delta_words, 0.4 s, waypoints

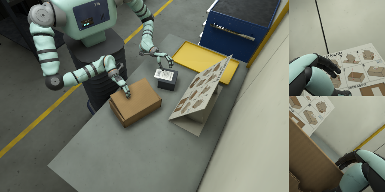R -102 841 616, 23 91 -35, 50 -42 -75, 59, tips 13 7 105, 17 78 105, 3 79 105. L 135 782 764, 31 57 -76, -75 64 17, 40, tips 13 -13 104, 18 -65 106, 3 -66 105. Base. Camera 1773, 0 81 58, 100 -1 0

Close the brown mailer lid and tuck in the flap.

R left 7 down 7 away 11 tipaway 15 tipleft 10 open 7t500493500i500503501m500506500 L right 0 open 1t500500500i500500500m500500500 B500500500
